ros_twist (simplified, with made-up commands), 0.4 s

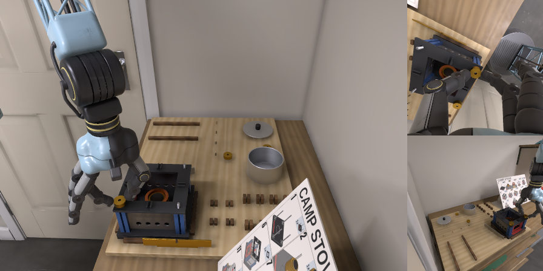R 487 1 143, -3 0 -100, -96 -27 3, 22, tips 0 -22 175, 30 95 176, 0 23 179, -30 95 176. Base. Camera 646 -483 634, 5 81 -58, 100 -7 -2

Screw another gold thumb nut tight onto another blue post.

twist: {linear: {x: -0.001, y: -0.003, z: 0.000}, angular: {x: -0.01, y: -0.01, z: 1.82}}
gripper: {position: 0.036}
thumb: {thumb_x: 0.000, thumb_y: -0.017, thumb_z: 0.000}
index: {index_x: 0.000, index_y: 0.046, index_z: -0.027}
middle: {middle_x: 0.000, middle_y: 0.019, middle_z: -0.001}
ring: {ring_x: 0.000, ring_y: 0.043, ring_z: -0.023}
cmd_vel: {linear: {x: 0.000, y: 0.000}, angular: {z: 0.000}}
